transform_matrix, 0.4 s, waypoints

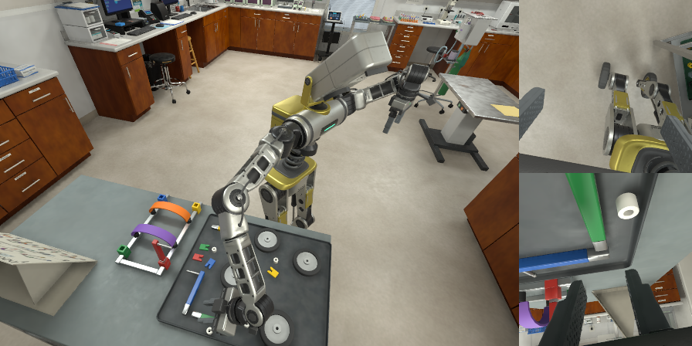R 202 -690 77, -65 -42 -63, 57 -82 -4, 38. L 268 241 387, 0 0 -100, 0 -100 0, 110. Base. Camera 470 -780 883, -50 55 -67, 71 70 5
right matrix: 0.501 0.569 -0.652 0.202 0.387 -0.821 -0.419 -0.690 -0.774 -0.042 -0.632 0.077; gripper: 0.038
left matrix: 1.000 0.002 0.000 0.268 0.002 -1.000 -0.001 0.241 0.000 0.001 -1.000 0.387; gripper: 0.110
base: 0.000 0.000 0.000

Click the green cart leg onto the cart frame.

right matrix: 0.547 0.521 -0.655 0.202 0.335 -0.854 -0.399 -0.689 -0.767 -0.001 -0.642 0.065
left matrix: 1.000 0.002 0.000 0.268 0.002 -1.000 -0.001 0.241 0.000 0.001 -1.000 0.388
